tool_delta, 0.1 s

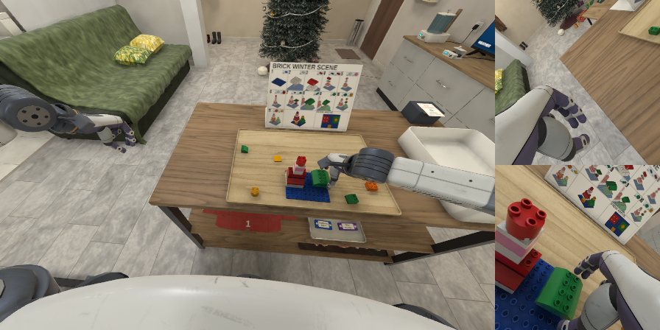R 294 503 351, 0 100 0, 11 0 99, 74, tips 15 2 124, 23 91 125, 6 91 125, -10 40 61, -22 40 55. L -391 375 379, 0 100 0, -26 0 -97, 16, tips 15 -31 124, 24 -62 126, 6 -62 125, -10 -40 66, -22 -39 60. Base. Head 5 51. Camera 1365, 0 78 62, 100 0 0

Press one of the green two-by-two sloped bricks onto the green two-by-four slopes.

R500500484500500500497t500501500i500499500m501498500r500500502l501499504 L500500500500500500499t500500500m500499501r500500500l500499500 B500500500
